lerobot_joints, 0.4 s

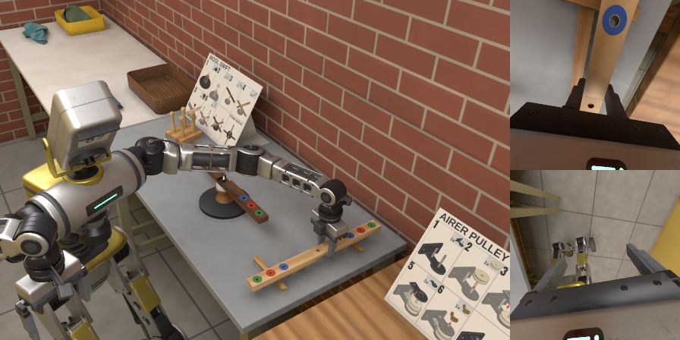R joints -9 122 35 115 -51 95 -140, 322 -297 284, 0 0 -100, 0 -100 0, 110. L joints 76 48 -70 55 77 -93 74, 549 423 46, 0 0 -100, 93 -37 0, 35. Torso joints 356. Base. Camera 1026 -633 1093, -48 68 -56, 81 58 1
{"right_j1.pos": -8.6, "right_j2.pos": 122.5, "right_j3.pos": 34.5, "right_j4.pos": 115.2, "right_j5.pos": -50.8, "right_j6.pos": 95.1, "right_j7.pos": -140.4, "right_grip.pos": 100, "left_j1.pos": 76.5, "left_j2.pos": 47.7, "left_j3.pos": -70.1, "left_j4.pos": 54.9, "left_j5.pos": 76.7, "left_j6.pos": -92.7, "left_j7.pos": 73.8, "left_grip.pos": 32, "t1.pos": 356.2, "forward.pos": 0.0, "left.pos": 0.0, "turn_left.pos": 0.0}

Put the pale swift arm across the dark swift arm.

{"right_j1.pos": -8.6, "right_j2.pos": 122.4, "right_j3.pos": 34.5, "right_j4.pos": 115.3, "right_j5.pos": -50.8, "right_j6.pos": 95.1, "right_j7.pos": -140.4, "right_grip.pos": 100, "left_j1.pos": 77.2, "left_j2.pos": 62.0, "left_j3.pos": -65.9, "left_j4.pos": 76.7, "left_j5.pos": 81.0, "left_j6.pos": -101.1, "left_j7.pos": 81.1, "left_grip.pos": 23, "t1.pos": 356.2, "forward.pos": -0.1, "left.pos": 0.0, "turn_left.pos": 0.0}
